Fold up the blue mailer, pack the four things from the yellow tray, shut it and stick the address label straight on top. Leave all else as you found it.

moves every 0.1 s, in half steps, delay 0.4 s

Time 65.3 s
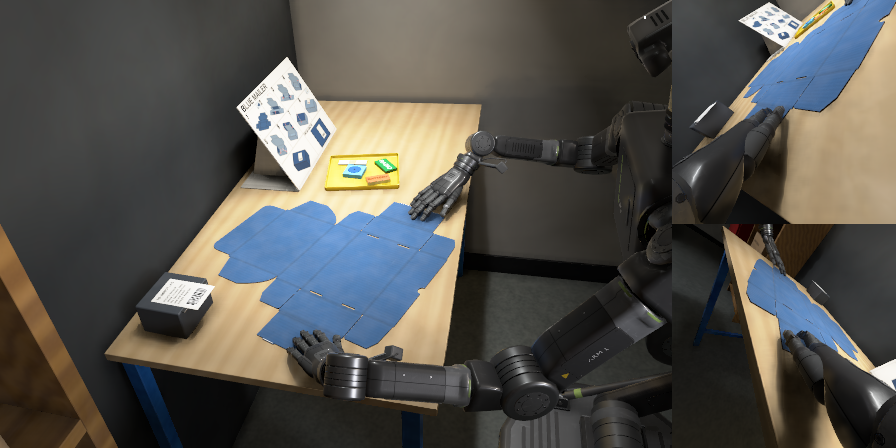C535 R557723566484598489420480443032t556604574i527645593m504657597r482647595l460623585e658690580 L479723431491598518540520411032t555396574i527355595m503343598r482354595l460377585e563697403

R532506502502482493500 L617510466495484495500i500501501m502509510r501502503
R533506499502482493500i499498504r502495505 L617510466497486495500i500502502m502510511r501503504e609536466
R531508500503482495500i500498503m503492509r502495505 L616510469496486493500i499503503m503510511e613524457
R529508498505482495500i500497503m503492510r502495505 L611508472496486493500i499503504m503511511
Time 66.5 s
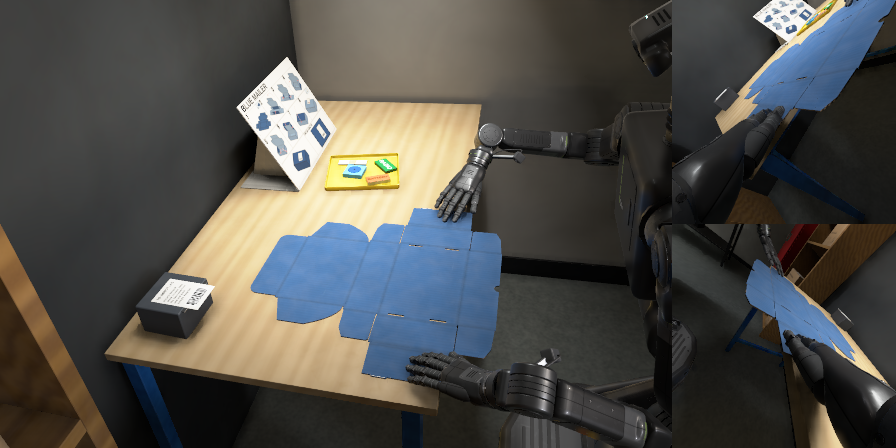C535 R572722566486598484441479422030t556604574i526643598m503654601r482644598l460623585e664686582 L540722414485598515565521427030t555396574i527357597m505346600r483355598l460377585e625718387

Ri500499501m504489512r501498502
R504494499 L501494498m501512512r499502502
R505472497m504488512r501498502 L501472498m501513513
R521464480506496492500m504490510 L488464495492510494500i500501501r500501500
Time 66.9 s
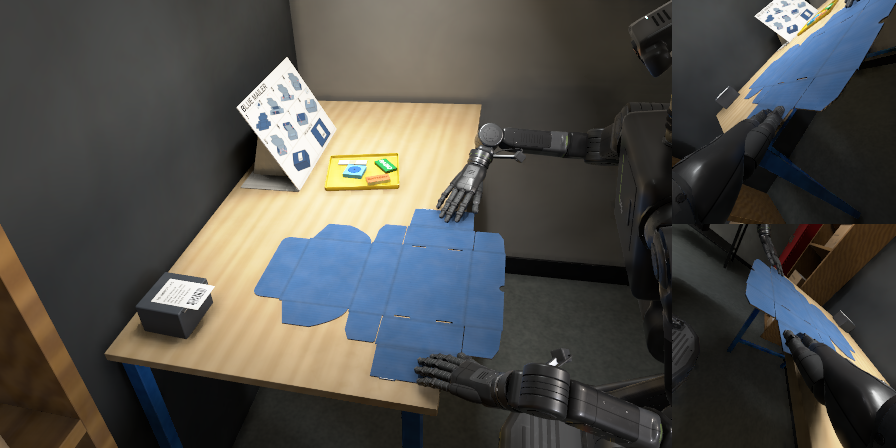C535 R572722566487598484442479421030t556604574i527644596m504654600r482645598l460623585e664686582 L542722414485598515566521428030t555396574i527357597m505345600r483355597l460377585e630717385

R547468452509494494500i500501500m502493506r499501498 L470468487492524494500i501499499m500508508r500499499
R560476432509490494500m499502498r499502497 L455474485492534494500i501498498m499499499
R556478423511488493500m497507493 L449474487493536496500m499491491
R542480418512486491500i500501499m497509492 L442478491495536495500m499489489e401470473
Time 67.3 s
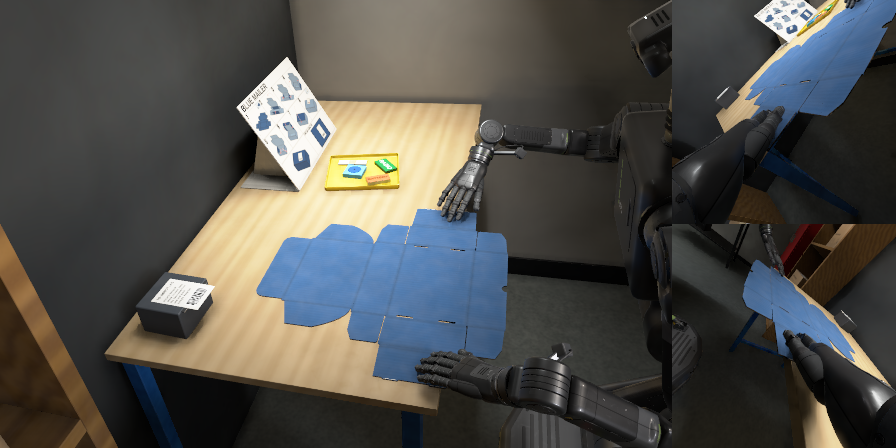C535 R573719565489598485443481420026t556604574i527643597m507647609r483643600l460623585e665685583 L543719413487598514566519427025t555396574i526358599m506354610r482357599l460377585e628717384

R531482415514484490500i500501498m498506494 L436480494497534497500e404462474
R513482411516480491500 L426486501498534499500e406450465
R498484407518478491500e419524505 L415492506499534498500m500499499e401448479
R481486408520476490500i500501498m500501499e382552486 L406502511504532499500
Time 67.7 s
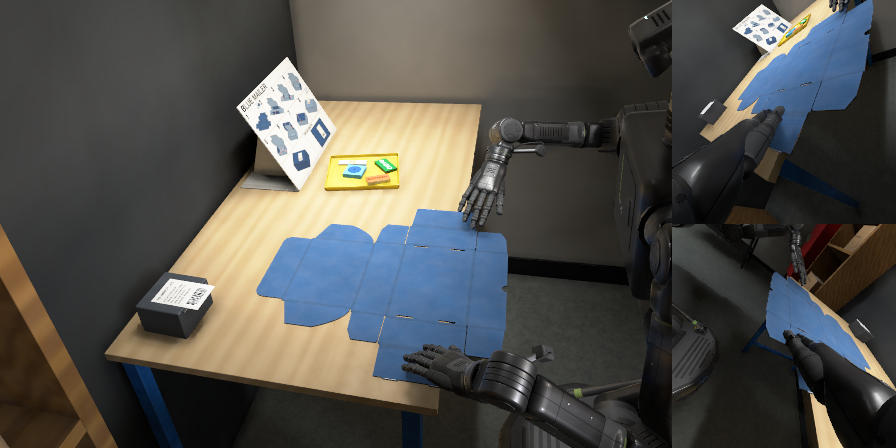C535 R585714552494599491448490415027t556604574i527644597m506649607r482644598l460623585e673679584 L534713411493599511547513413027t555396574i527356597m505352608r482355598l460377585e610713374

R470488411520476490500e359562470 L399510519509528502500
R475490438517482493500 L399518523513524503500
R488494472 L402520527514520505500
L404518530509514504500
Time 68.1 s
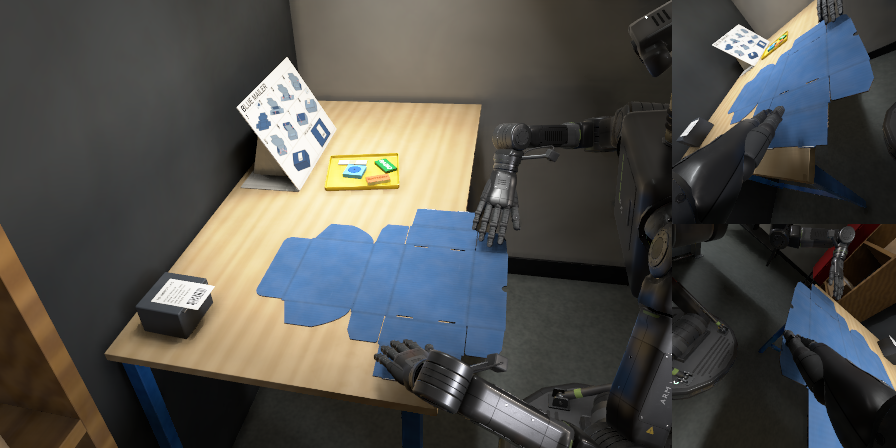C535 R588711533501600504460504408029t556604574i527642599m505653603r482645597l460623585e664679586 L518711411498599511524511404030t555396574i527356597m505346602r482355598l460377585e589703368

Ri500502497 L408516535505510503500
L413514540503508503500
L424514541
R502502499 L438514538499502502500
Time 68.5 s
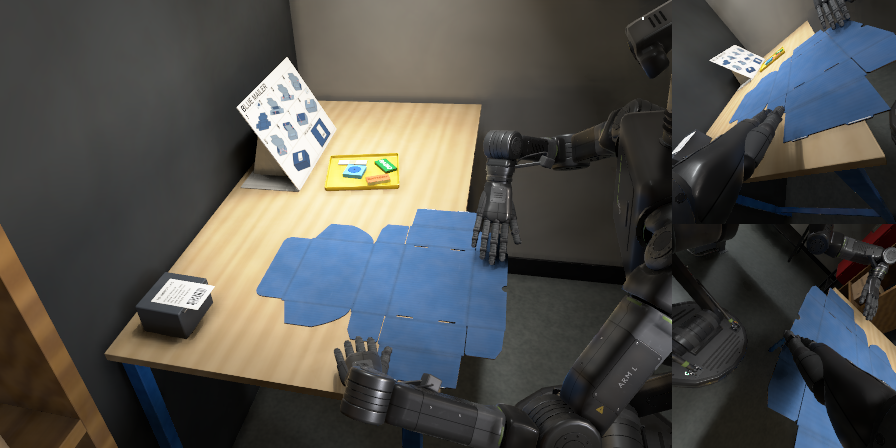C535 R583709523504599515470515406029t556604574i526641600m505654602r482645597l460623585e642688582 L496715416500598519507519402030t555396574i527356597m505346602r482355598l460377585e569695376

R501510498504500499500 L465508522
R501520498508498498500
R501522496510498497500
R501524496512500497500m500501499
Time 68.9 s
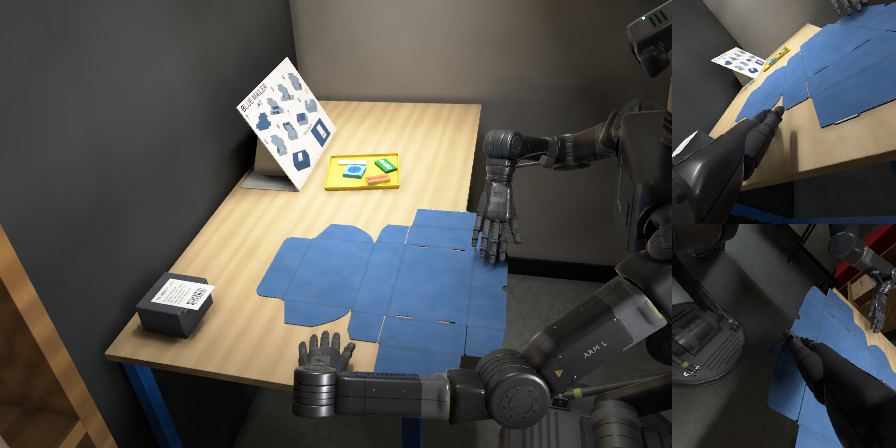C535 R583710523504599514470515406028t556604574i526641600m505654602r482645597l460623585e643688582 L479718424501598521502521402030t555396574i527356597m505346602r482355598l460377585e553682389

R501526496512500497500m500501499
R501524496512500497500r500499501 L503502512502502499500
L510510545506508500500
R502504499r500499502 L518516580508512500500
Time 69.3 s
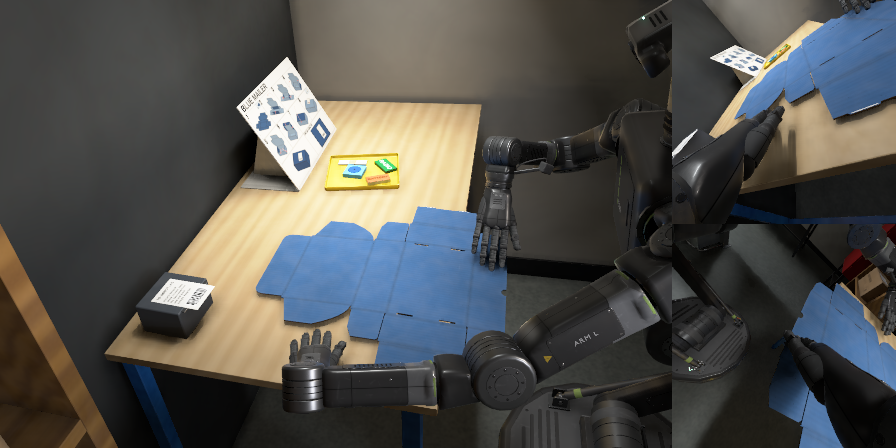C535 R583713523505598518471519406029t556604574i526641600m504654601r482645597l460623585e642689581 L476719426500598521502521402030t555396574i527356597m505346602r482355598l460377585e549676393

Rr500499502 L523514600506512500500
Rr499499502 L523504600504508501500
Rr499499501 L523500600502506499500
R502492499498502501500r499500500 L522498589502506499500
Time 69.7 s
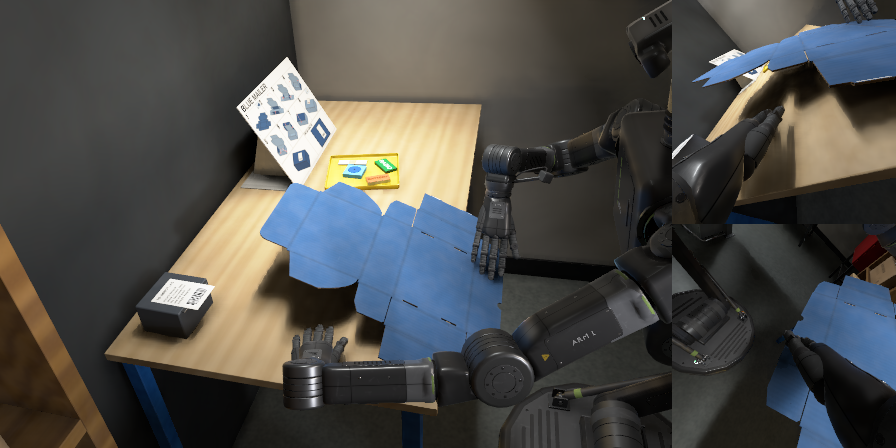C535 R583717522507597525471526408029t556604574i526641600m504655600r483645597l460623585e640691579 L477720432501597523498523403030t555396574i527356597m505346602r482355598l460377585e548676395

R505466503488504503500r498500500 L513496555
R502442506479508506500r498499501
R479450506475514509500r498500500 Lm500499499
R455472502477518508500r500499500
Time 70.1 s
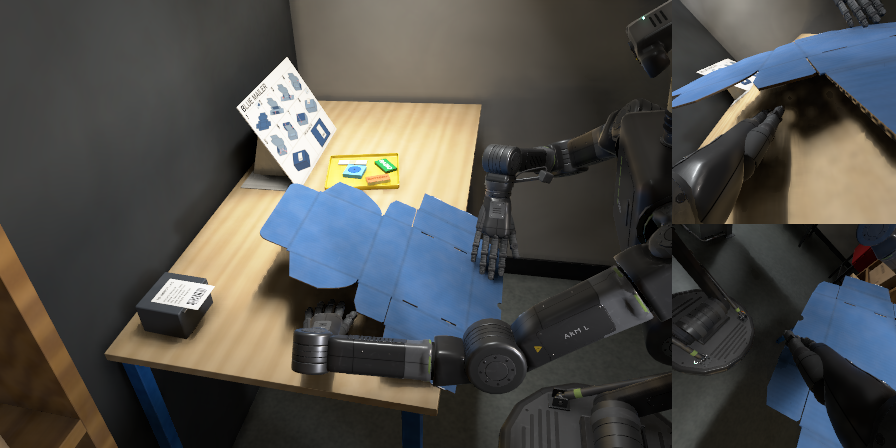C535 R583717523507597525471525408029t556604574i526641600m504655600r483645597l460623585e640690579 L481722453503597526492526404030t555396574i527356597m505346602r482355598l460377585e550681404

R434490501481520507500r501500500
R421498500484522509500r501500500 Lm500501501
R418506497486526508500 L502498499m499500500
R423514492486528510500 Lm499500499
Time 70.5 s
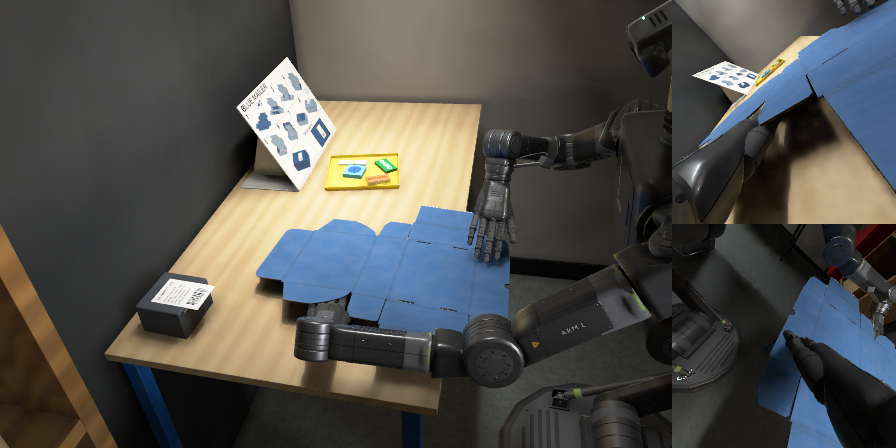C535 R580709523503599510464510407029t556604574i526641600m504655600r481645597l460623585e643688582 L482722458503597526491526404030t555396574i527356597m505346601r482355598l460377585e550682408

R432528487485530512500e494538462
R444538486487528512500 Lm500499498
R466544490492520508500 Lm500501500
R486546495497510505500
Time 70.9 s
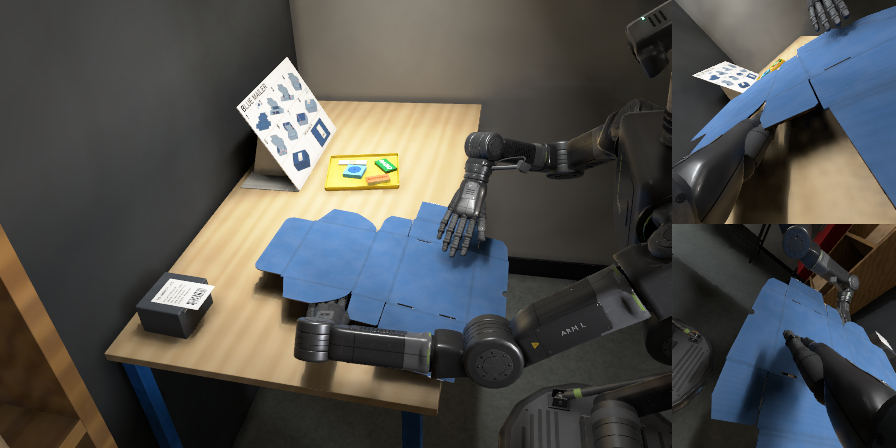C535 R564709523499600497448497415029t556604574i526641600m504655600r482645598l460623585e638691578 L482722458503597526491526404030t555396574i527356597m504346602r482355598l460377585e550682408

R498544499m500499501 Lm501502501
R502542499 Lm501501501
R504532499i500501498m499498502
Rm499497504 Lm500501501
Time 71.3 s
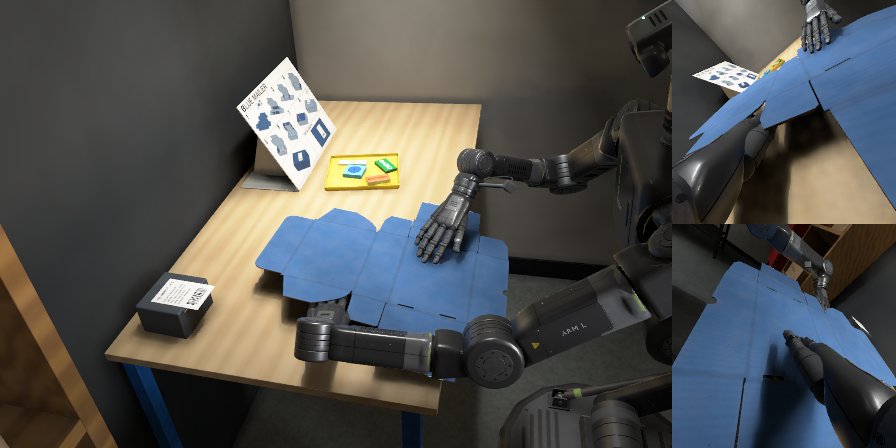C535 R553717520491599490435487425029t556604574i526641600m505656599r483645597l460623585e638698571 L482722458503597526491526404029t555396574i527356597m504347601r482355598l460377585e550682408

Ri501500500m499495506 L500494500500500500500i500499498m500500501
Ri501499500r499497503
Rm499494507r499496504 Lt501500500m500499500
Ri501499500m498493508 Lm500499499
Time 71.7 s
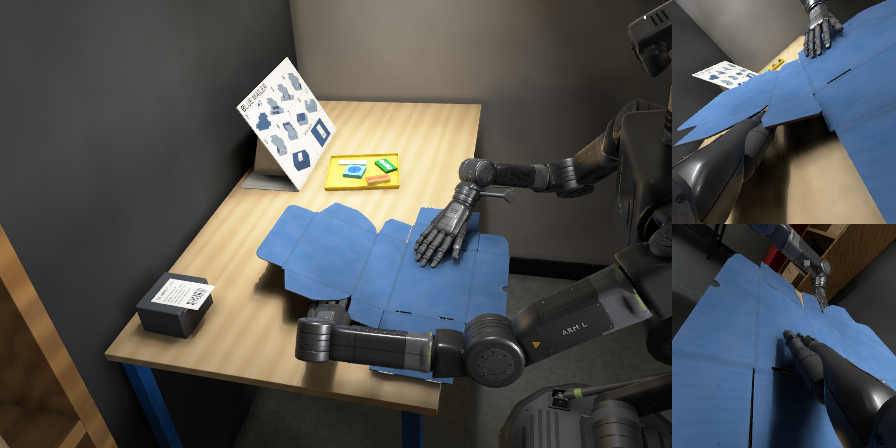C535 R553722520487598487435482426033t556604574i526645595m505658596r483647595l460623585e642701570 L483722458503597526491526404028t555396574i527357598m505348603r482355598l460377585e550682408

Ri501498501m498492509 L500494500m500499499
Ri501498500m499490511 L484494510500488500500t502501500
Ri501499499m499490511r500496504 L467490525500474500500t501500500
Ri502500498m500489512r500496505 L480472541501480496500t499500500
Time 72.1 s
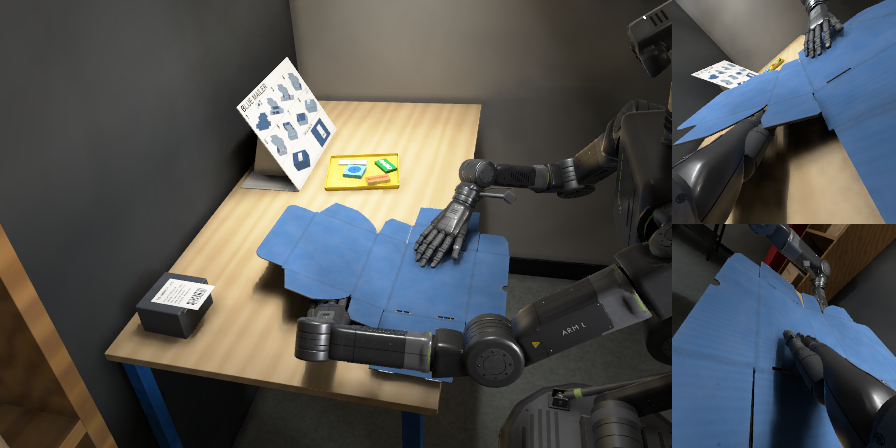C535 R552722520487598487435481426033t556604574i527646594m505658596r482646595l460623585e642701570 L483722458503597525492526404029t556396574i526358598m505348603r482355598l460377585e550682408

Ri502500498r501496505 L505450548502496491500
Ri501498500m502489513r502496505 L527436553501506481500
Ri500498503m503488513r503496505 L541430553503508472500t501499498
Ri499499504m504487514 L550434549502512468500t501499498
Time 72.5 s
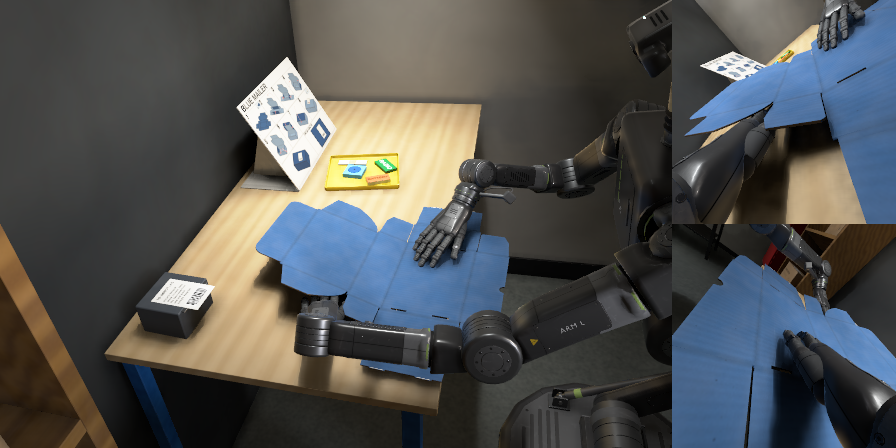C535 R552722520486598487435481427032t556604574i527645593m502657597r480645596l460623585e642701569 L478722461501597525502525403030t557397574i527357597m505347602r482355598l460377585e550681410

Ri499499504m504488513r503496505 L555442541500516471500t502500498i500500501
Ri499498503m500489512 L558448524497518472500t502501499
Ri499499501 L561452502495520472500t502501499e494488500
Ri499499501m499488513 L567458486493520473500t500500499e499500480
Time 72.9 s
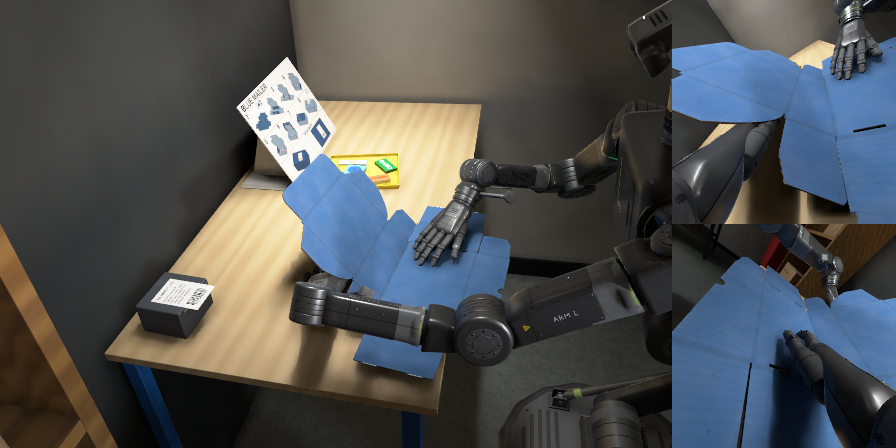C535 R552721520486598487434480427031t556604574i528644593m502656598r481645597l460623585e643701570 L483711471513596527503526404030t554396576i526356596m505347602r482355598l460377585e548677415

Ri499499502 L570468477493516473500t503501499e506516467
Ri500500501m499487513r499497504 L576490475494512477500e515536457
Ri500499502m498488512 L578512475493508481500t504501500e522548444
Ri500499501r499496504 L574532476492504488500t505502501e528550436
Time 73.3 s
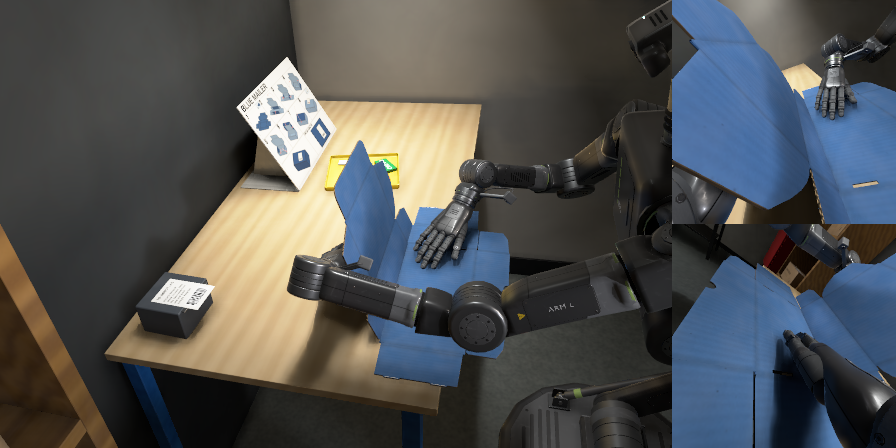C535 R552722520487598487435481426030t556604574i527644596m506655600r484645598l460623585e642701569 L497699476538590520495524403029t553396574i526356597m505347602r482355598l460377585e546673419

Ri500500499m498487512r500493507 L569544479492502492500t503501502e531550440
Ri500500499m498487512r499494505 L554550483493500498500t503502502e532544456
Ri500499501m498487512r499498502 L538550488494500500500t499501502e526534474
Ri500500501r499498501 L528544490t501501502
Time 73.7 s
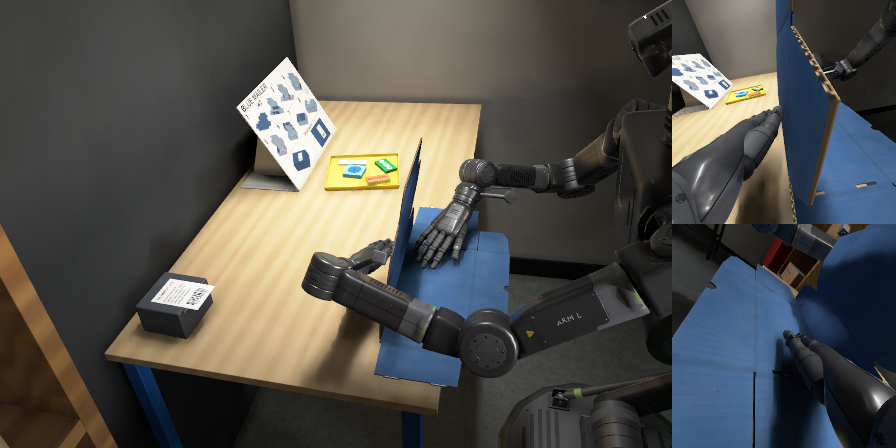C535 R552722520487598487435481426030t556604574i527644597m506655601r483645598l460623585e642701569 L512697471551585513491520402029t554395572i526356597m505347602r482355598l460377585e549679410

Rm499487513r500499501 L527542493
Rr500499501 L519526495498500501500i500501501
Ri501500499 Lt500501502i500502502
Ri501499500m500485515 L504508499t500501502
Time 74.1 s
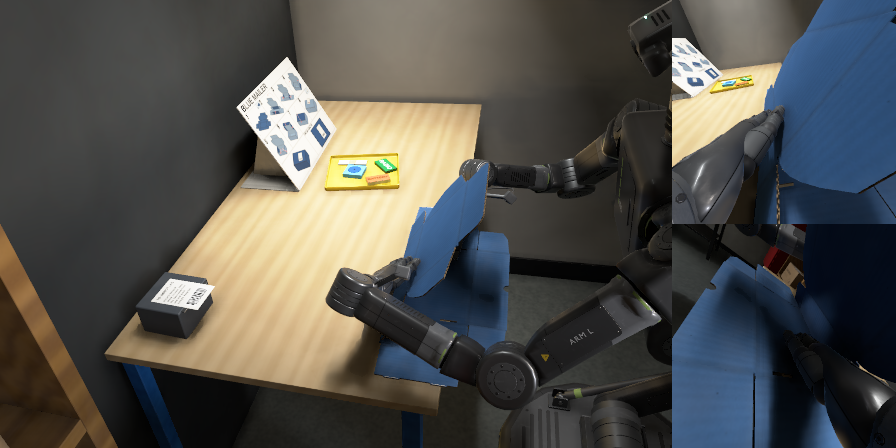C535 R552722520486598487435481426029t556604574i527643597m504654601r482644599l460623585e642701569 L524708467554584508492515401030t556396574i526356597m505347602r482355598l460377585e555688400

Ri501500500l497502498 Lt500501502i500504504
Ri501498502m501484516l496502498 Lt501502502i500504505m500502502
Rm501483516r502497503 Lt499501502m500502503
Rm501483516l496501499 Lt500501502
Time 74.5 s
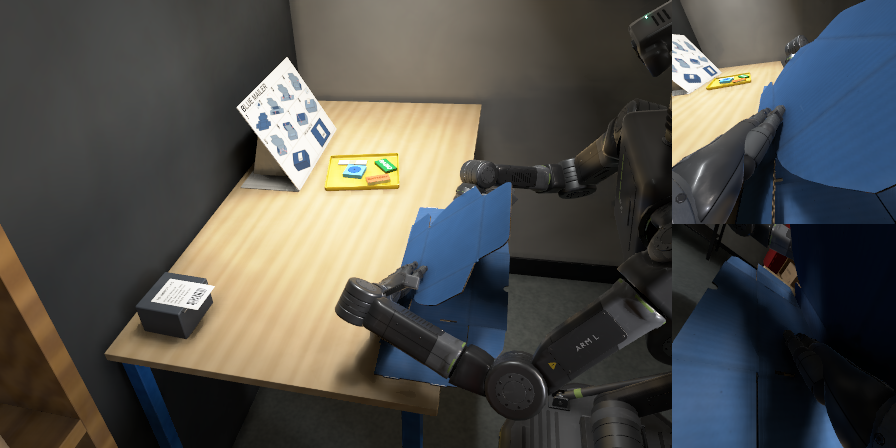C535 R553722519487598487435481426031t556604574i526645595m503655600r481645597l462621586e643701569 L527711467554583509493515401032t557396574i527354593m504345600r482355598l460377585e558692398

Ri500499502l496500500 Lt498500502i500505506m500503503
Ri500498502m502483516r502498503l497499501 Li500506506m500503503
Ri500499502r502497503l498498502 Lt499501502i500506507
Rr501498502l498498501 Lt500501501i500506507
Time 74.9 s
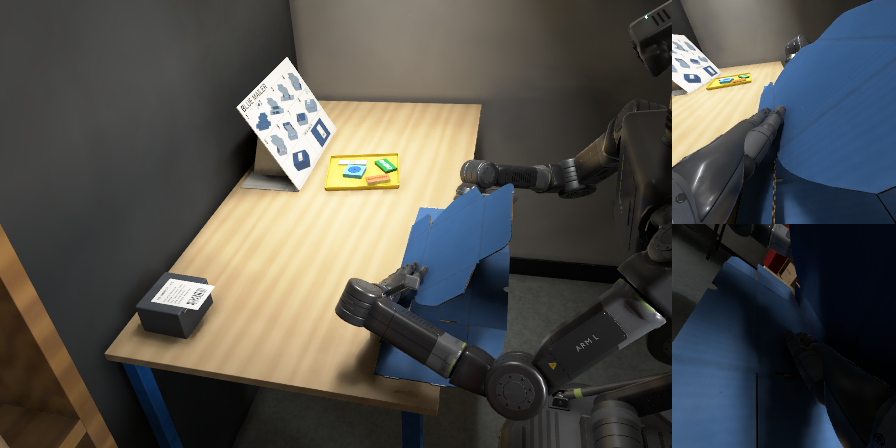C535 R553722519486598487435481426030t556604574i527644596m503654601r482644598l461623585e643701569 L527711467554583509493516401032t557397574i527354594m504345600r482355598l460377585e558692398

Rr501499501l498502497 Lt499500501m500503503
Ri499499501l497504495 Lt498500501i500507508
Ri499499501m502482517r501498503l497505494 Lt497499501m500503503
Rl497504494 Li500508508m500503504
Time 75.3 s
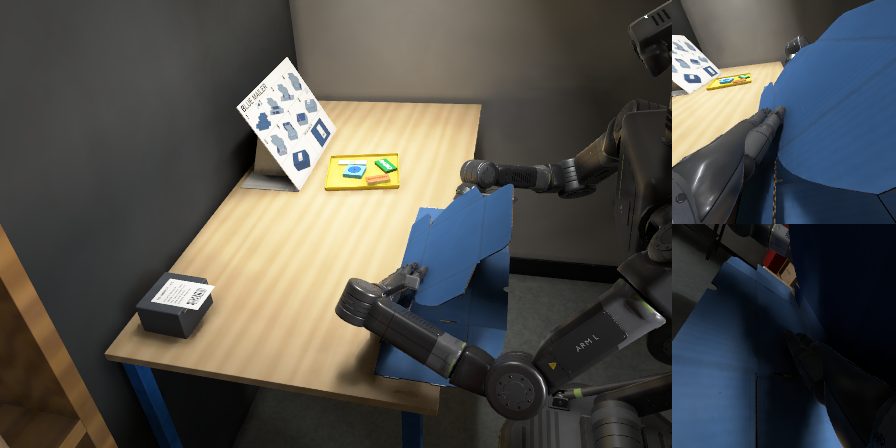C535 R553722519486598487435481426030t556604574i527644597m504654601r483644598l460621588e643701569 L527711467555583509493516402032t557397575i527355594m504346601r482355598l460377585e558692398

Ri499500500r501499502l497502496 Lt498499500
Rm502481517l497502496 Lt499500500i500508508
Rr501498502l498501497 Lt501500499
Rm502481517r501495505l498502496
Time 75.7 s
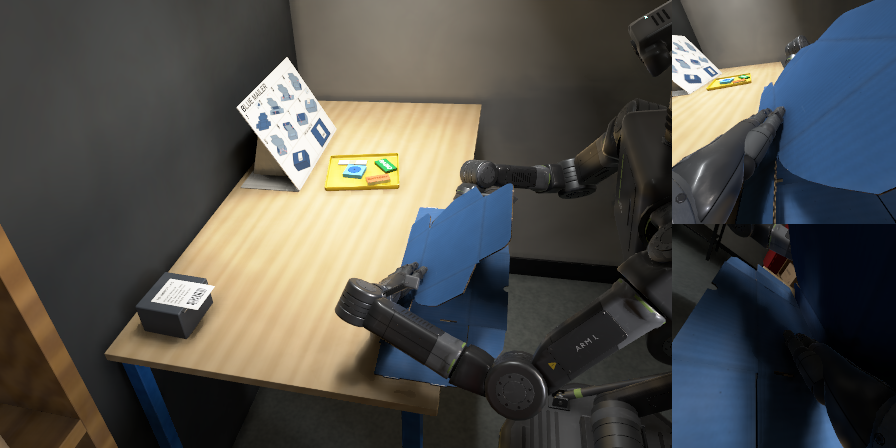C535 R553722519486598487435481426030t556604574i527644596m504654601r482645598l460623585e643701569 L527711467555583510493516402031t556397575i527355595m504347601r482355598l460377585e558692398

Ri500499501r501496503l498502495 Li500508509
Rm502481517r500499500
Rl498503494 Lm501503503
Ri501500500r500499501l498503494 Li500509510
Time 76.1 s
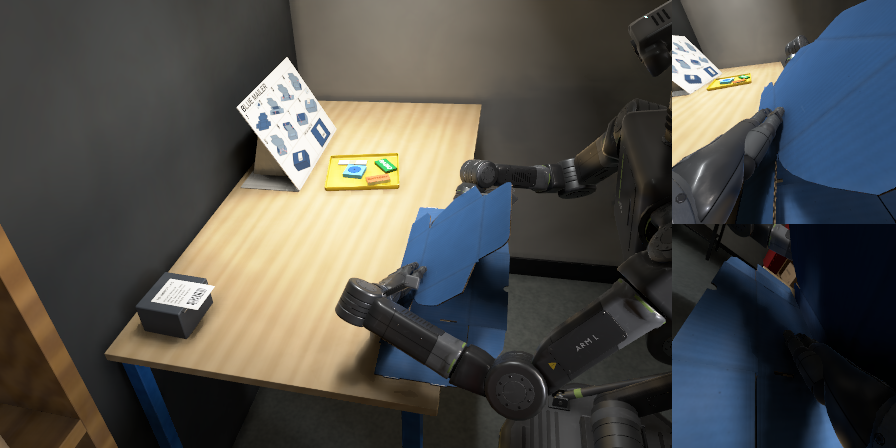C535 R553722519486598487435481426030t556604574i526644596m504654601r483644599l460622586e643701569 L527711467554583510493516402030t555396575i527356595m504347602r482355598l460377585e559692398

Rr500498502l498504493
Rl498504492 Li500510510
Rl498505491 Li500509509
Rl497505490 Li500509509
Rm502480518r499498503l497506489 Li500509510
Rl497506489 Li500510510m500502503
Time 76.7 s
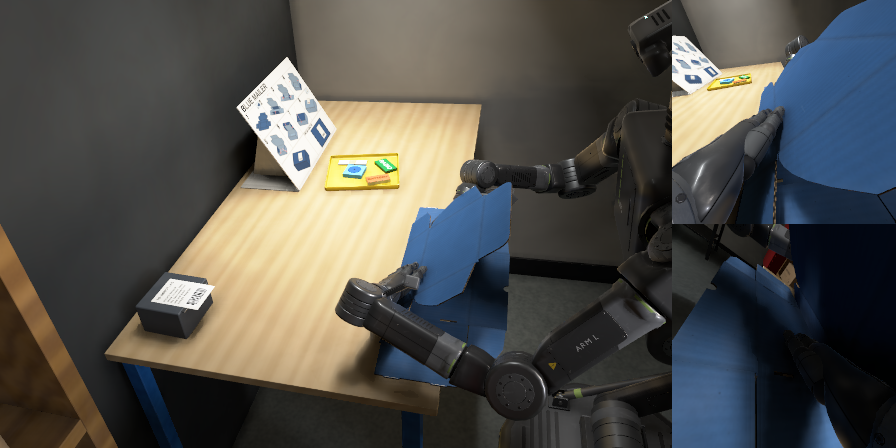C535 R553722519486598487435481426030t556604574i527644596m504654601r483644598l460623586e643701569 L527711467554583510493516402030t555396575i527356596m505347602r482355598l460377585e559692398

Rm502479518r499499502l497505489
Rr499499501
Rm502478519l497506489 L494496500m500501501
Rm501477520r499498502l497504493 L474466505498506501500m500501501
Rm501477520 L452440513501504502500i499510510
Ri499499501r499499502l498501497 L432428518505502505500m500499499
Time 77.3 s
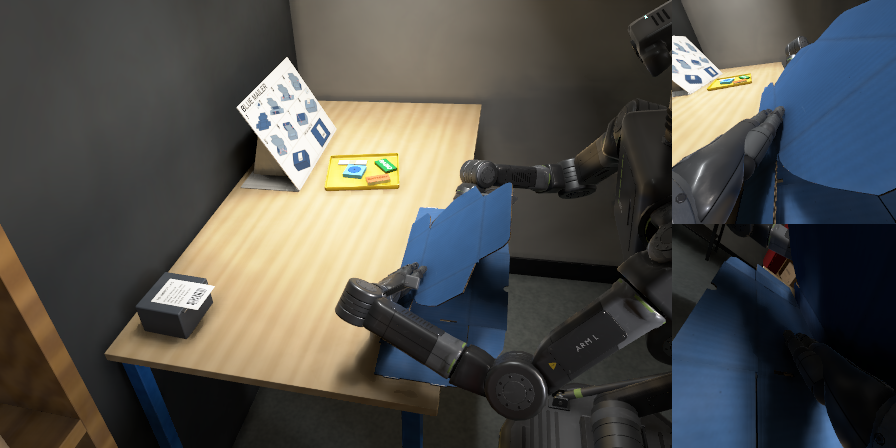C535 R553722520487598486435481427031t556604574i527644596m504655600r483645597l460624584e643701569 L527711467554583510493516402030t555396575i527356596m504347602r482355598l460377585e559692398

Rr500500501l501496506 L421438523508500508500i500499499m500499498
Rm499479518r501500500l502496508 L414462525509498516500i500493493
Rr501500499l502496507 L412486526508492523500i500492492
Rm498479518r501498502l502498504 L419512524508484529500i500494494
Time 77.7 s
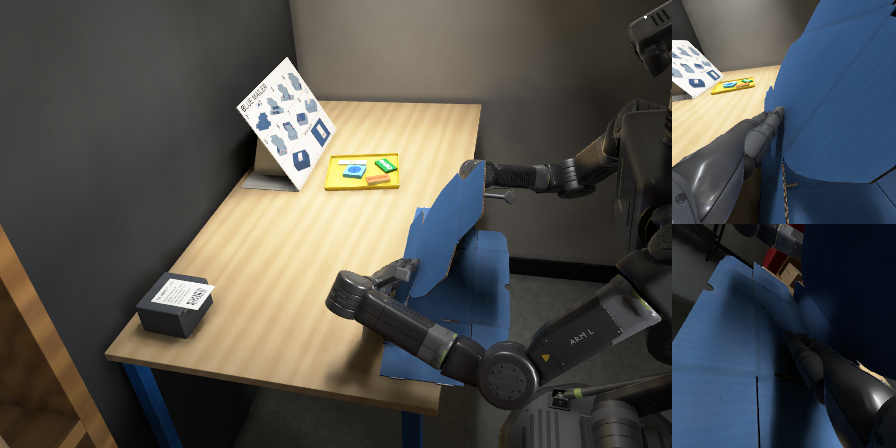C535 R552722520487598486435481426030t556604574i527644596m506654601r482645598l459627577e642701569 L523707468555583510492517402026t555396574i526362602m505348604r482355598l460377585e554687401

Rr500501498l501499502 L428534515508478531500
Rr500502497 L432546495504476532500
R507508502m497480517r500502496 L439542467502480531500
R507486502r500502496 L452518428501488527500
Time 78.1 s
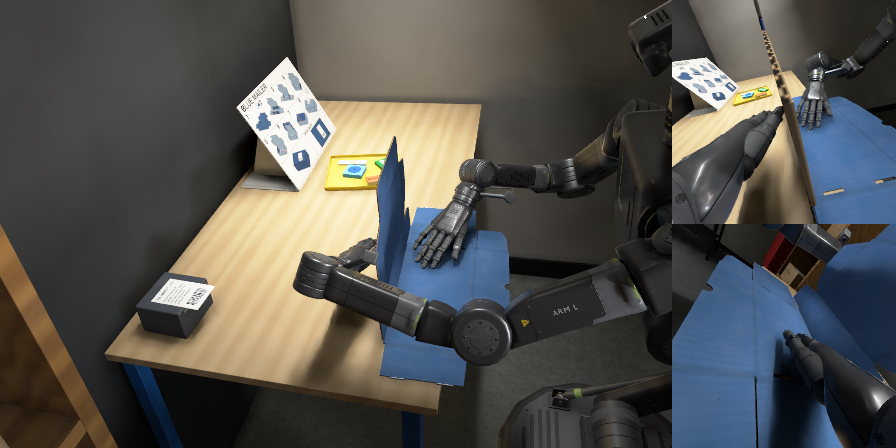C535 R552721520486598487435481426029t556604574i526643597m506653602r482644599l459624583e642701569 L504696474546587517493523403028t555396575i527359600m505347602r482355598l460377585e545672412

R503466503508498485500m497481516r500503495 L465494400502496522500
R497460503512490476500m498483514r500503496 L476482388501500520500
R490464503514484469500m499488509r500502497 L483482391501502518500
R488464503516480469500m500493505r500500499 L488484387498502517500e510496429
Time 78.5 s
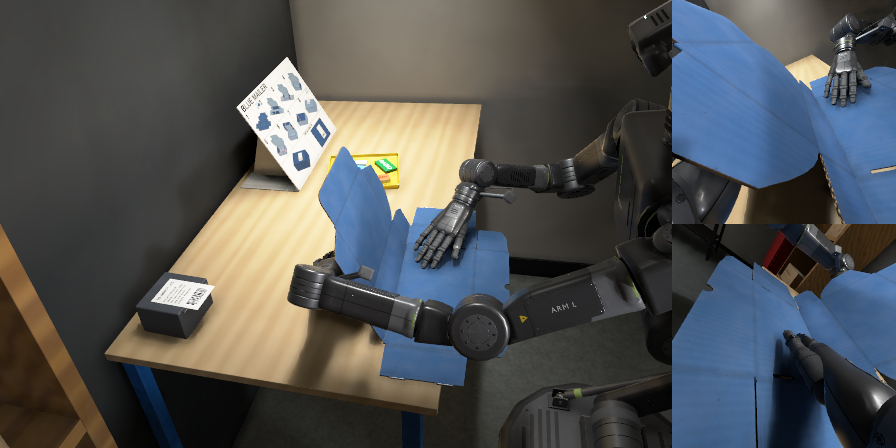C535 R552721520486598487435481426029t556604574i526643597m506652603r482643600l460623585e642701569 L489705473524594525502525403030t555396575i527356597m505347602r482355598l460377585e545672411

R486466502516480469500m501497502 L495484389500504515500e512494430
R484466500517482471500m501502499r500501499 L503484389501504510500e515494434
R481468497517484473500m501504497r500501499 L516486392500504506500e520498437
R480468495517486473500m501513489r499504495 L535488399
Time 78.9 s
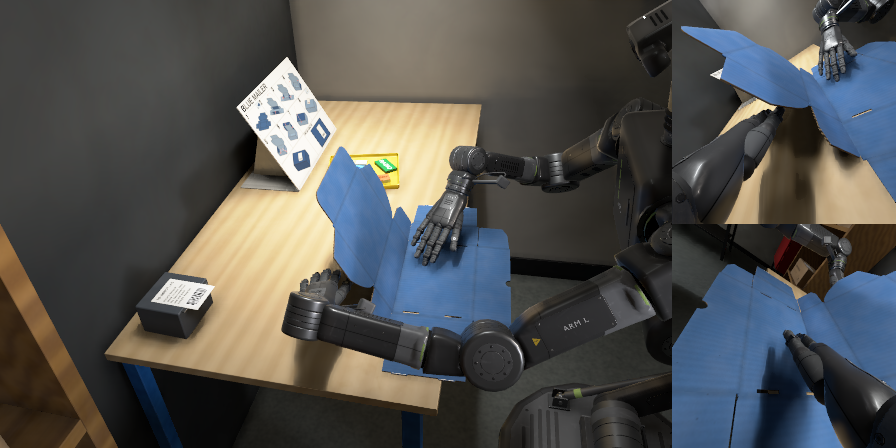C535 R551714520500600492438494421021t556604574i526643597m503637617r483643600l460623585e630696571 L482703451509596526499526404030t555396575i527356597m505347602r482355598l460377585e547673397

R479470493520486474500m501513488e421446478 L554492407500502500500
R478474489522486473500m501510491e424436479 L571494419499504498500
R478480489522486475500m500507493r500503496e432434479 L586494433499506498500
R483490490518488481500e445446480 L597498453499506498500
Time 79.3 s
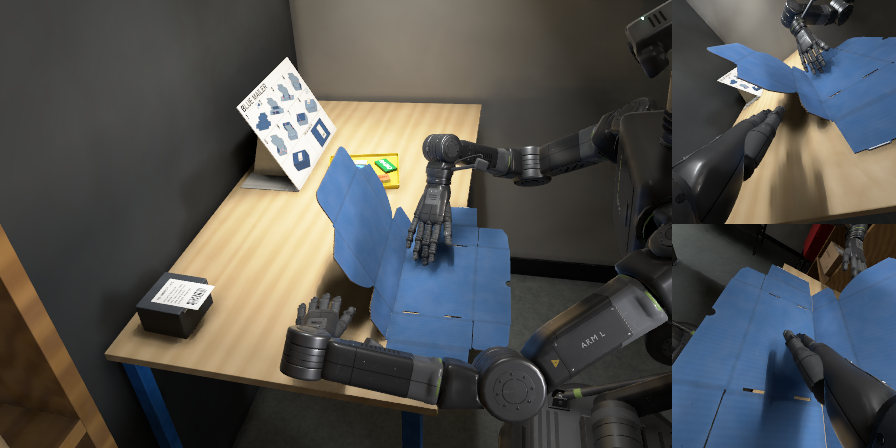C535 R548707521521598505451516414021t556604575i526643597m503637617r483641602l460623585e612688569 L482700428502597526494526404030t555396575i527356597m505347602r482355598l460377585e550673382

R486504495513492486500e463460487 L603500468501506498500
R496520499e485476500 L606502478504506499500
R500530500502500499500e500486508 L607502482504506499500
R502534501e505494509 L607502482503508497500
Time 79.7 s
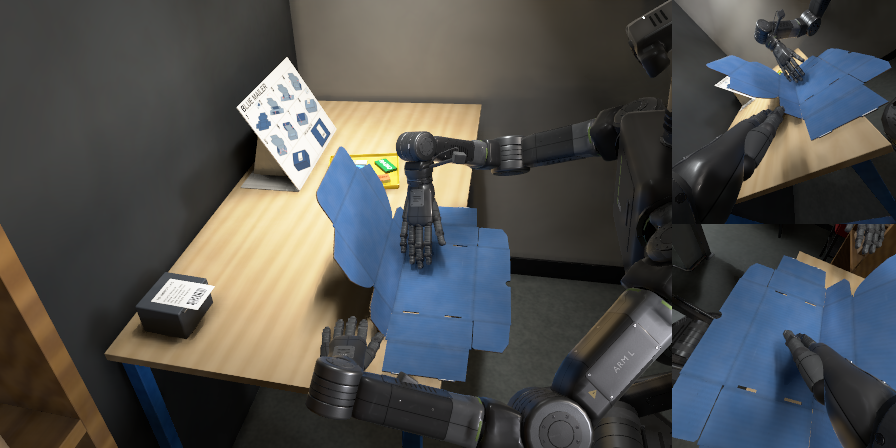C535 R544702520539589523465537414028t556604574i526643597m504651605r482642601l460623585e596676564 L495699411502597526492526404030t555396575i527356597m505347602r482355598l460377585e562677366

R504540501m498500500r498503496 L605506482505508497500
Rr497503496 L602510485505508497500
R504530499r495503495 L599512492505508497500
Rm495499500r495503495 L595516507505508497500
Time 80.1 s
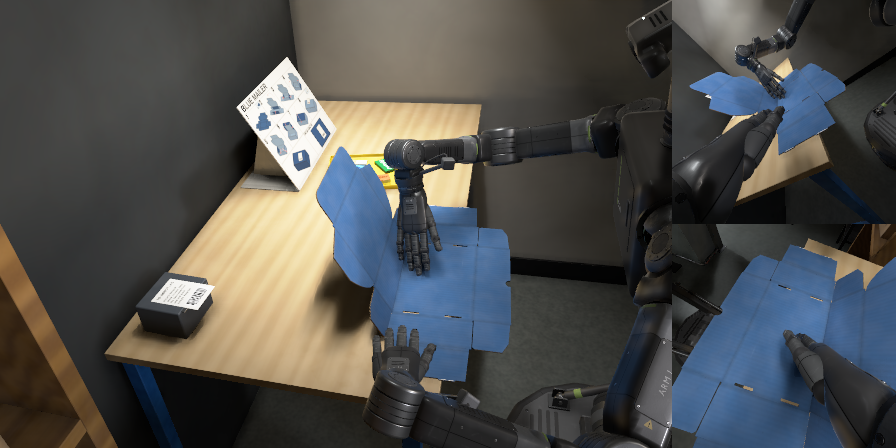C535 R542704519542586529470543415029t555604574i526643597m506654602r484642601l461623585e592669564 L517699404503596527488527405030t555396575i527356597m505347602r482355598l460377585e580681351

Rm494499500r494503495 L588522528505508497500
Rm494498502r494502496 L581530553503508497500
Rm493498502r493502495 L571534570501506498500
Rm492496504r492501495 L563538580501506498500
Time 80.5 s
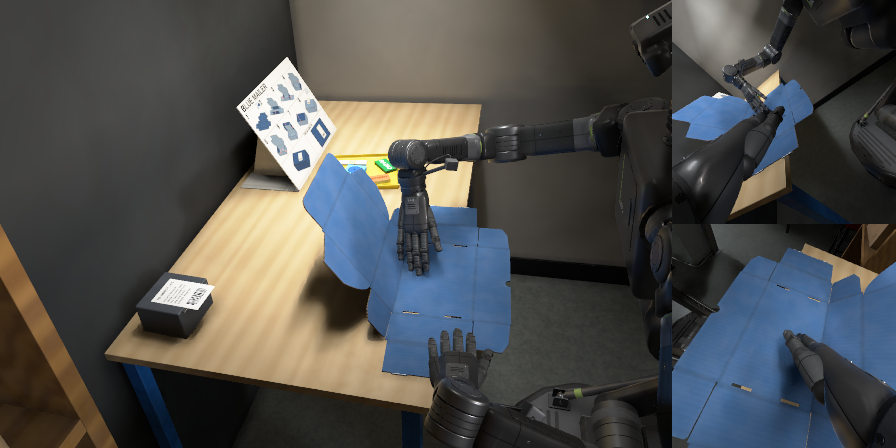C535 R542706520539589524467538413030t555604574i526643597m508654601r486643600l461623585e594670566 L540701401505595529482530406030t555396575i527356597m505347602r482355598l460377585e599682342

Rm492498502r492502494 L560540585503504497500
Rm492496505r492501495 L556540584506502498500
Rm491496506r494499498 L554542587506500498500
Rm491493508r497500499 L553546587506498498500
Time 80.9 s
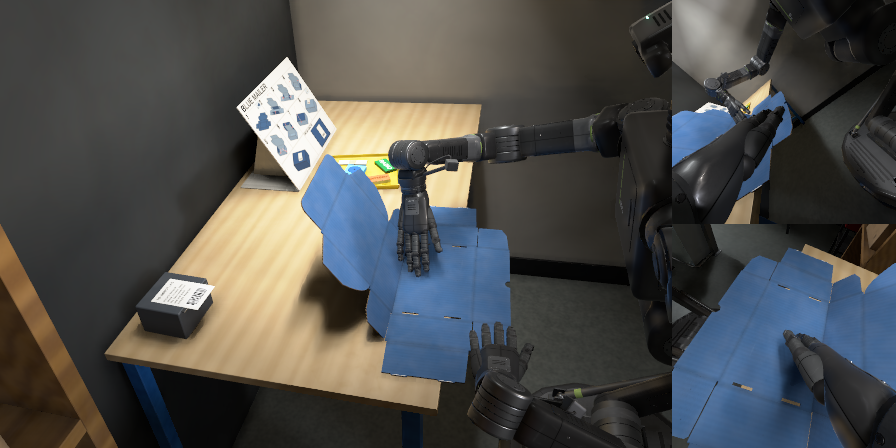C535 R542706519539589524468538413030t555604574i526643597m508655599r486645598l460623585e594670566 L558706411507595531477532408030t555396575i527356597m505347602r482355598l460377585e611688343

Rm490493508 L551548588508494498500
Rr499500501 L551550590510492497500e547546552
Rm489494507 L551550590508492498500e551544557
Rm489493508r500499502 L551548588506492500500e552538556
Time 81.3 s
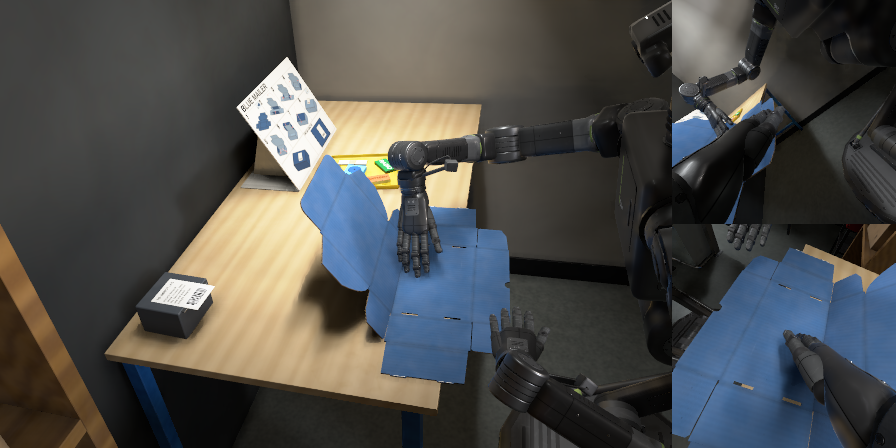C535 R542706519539589524468538413031t556604574i526643597m507657597r479647592l460623585e594670566 L571715429509594533476534409030t555396575i527357597m505347602r482355598l460377585e617695348

Rm489492509r501499503 L553548587506490500500e557534557
R502522499m489491510 L553548587504486499500e564530561
Rm489490510r502498503 L545542575504488499500e558520555
Rr503498503 L524522541502494499500
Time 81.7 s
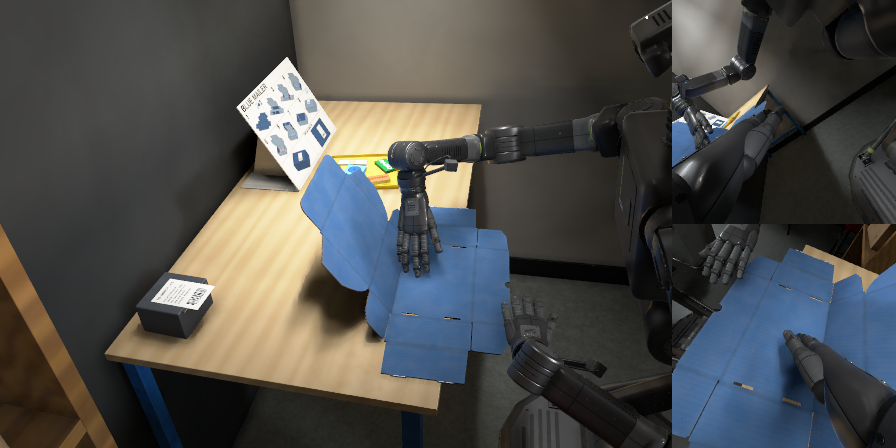C535 R542706519539589524468538413031t556604574i526643597m506657597r477647592l460623585e594670566 L582726448509592538481539410030t555396575i527356597m505347602r482355598l460377585e626704358

Rm488490511r503498503 L505506511
Rm488489511r504498504
Rm488489511r505498504
Rm488488511r505498504
